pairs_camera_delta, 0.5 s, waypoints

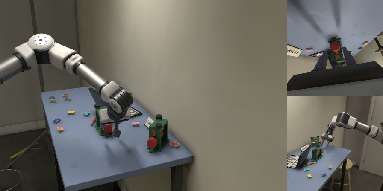R -135 116 1179, -27 43 86, -92 14 -36, 46. Base. Camera 603, 0 -94 -35

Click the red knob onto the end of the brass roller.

position x=+7 y=-29 z=-29 rotation rx=+0.0 ry=-0.1 rz=+0.0
